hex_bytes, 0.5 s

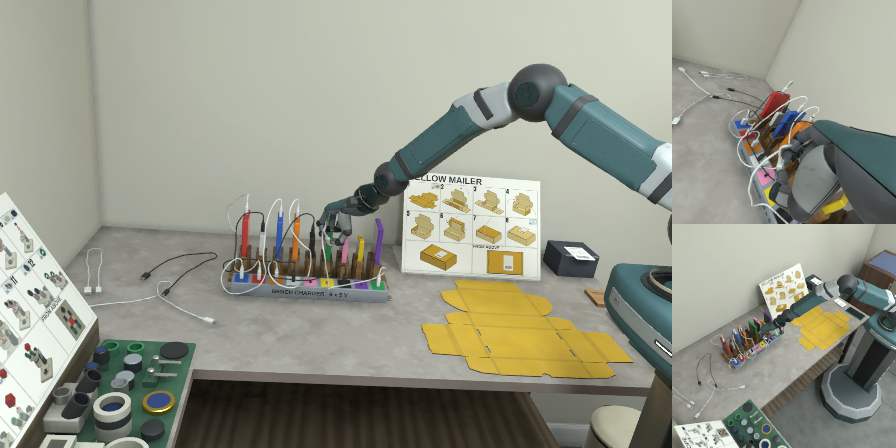R 36 533 1227, -18 98 -7, -59 -5 81, 1, tips 18 36 106, 21 59 108, 6 45 63. Base. Camera 707, 4 37 93, 100 -10 0

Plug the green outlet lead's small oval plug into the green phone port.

5779446D2716A2AB94FF48167FE80980480980E800800800800800800
